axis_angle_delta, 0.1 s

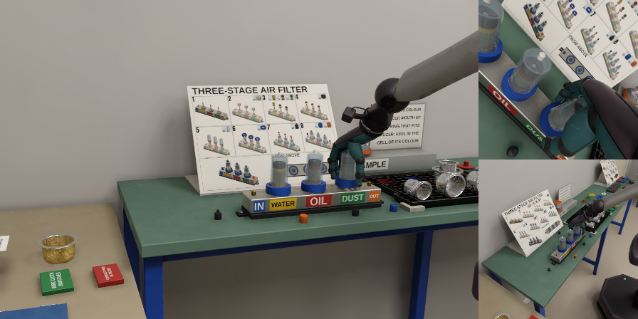R 510 188 73, -2 -1 -100, 99 12 -2, 64, tips 15 7 124, 21 86 125, 4 87 125, -13 86 121, -28 88 109. Base. Camera -502 948 409, 88 -41 -23, -42 -91 2

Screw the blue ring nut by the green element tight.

position: 0.0 -0.2 0.2; rotation: 0.02 -0.04 1.00 19.0; gripper: 6.4; thumb: 0.0 0.0 0.0; index: 0.0 0.0 0.0; middle: 0.0 0.1 0.0; ring: 0.0 0.0 0.0
base: 0.0 0.0 0.0
